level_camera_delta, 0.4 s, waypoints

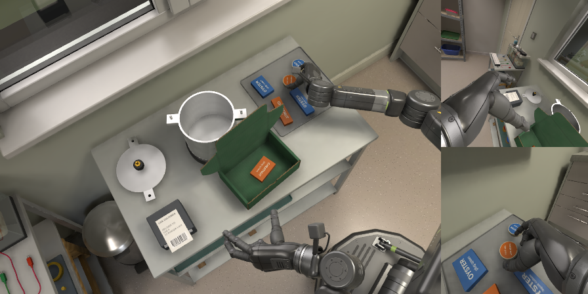R 144 1242 781, -52 79 31, 52 0 85, 46, tips 15 5 125, 15 88 125, 6 43 74, -10 40 66, -21 39 60. L -21 882 175, -38 56 74, 90 3 44, 96, tips 15 12 123, 24 -105 124, 6 -106 125, -10 -40 67, -21 -39 59. Base. Camera 1294, -9 92 38, 99 10 0

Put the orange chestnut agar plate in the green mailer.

R488535508501500501501t500500500i500500500m500500500r500500499l500500500 L500500500t500500500i500500500m500500500r500500500l500500500 B500500500
